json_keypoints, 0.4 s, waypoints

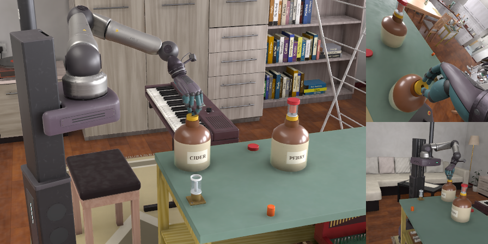R 467 -6 222, 0 0 -100, 22 -97 0, 14, tips 15 33 124, 24 63 125, 6 62 124, -10 40 64, -21 39 58. Base. Camera -494 -1529 927, 48 79 -38, 86 -52 0
{"arm": {"points": [467.4, -6.1, 342.3, 463.1, 10.7, 222.4, 470.7, -22.6, 222.3], "thumb": [15.2, 33.4, 123.6], "index": [23.6, 62.8, 125.1], "middle": [6.1, 62.4, 124.4], "ring": [-9.9, 40.1, 63.8], "little": [-21.3, 38.7, 57.9]}, "base": [0.0, 0.0, 0.000]}

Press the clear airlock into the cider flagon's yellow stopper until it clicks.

{"arm": {"points": [466.0, -5.5, 346.2, 459.4, 25.2, 226.1, 473.2, -37.3, 226.4], "thumb": [14.7, 13.4, 124.5], "index": [23.6, 80.7, 125.3], "middle": [6.1, 80.5, 125.1], "ring": [-9.9, 40.2, 66.4], "little": [-21.2, 38.8, 59.0]}, "base": [-0.2, 0.1, 0.000]}
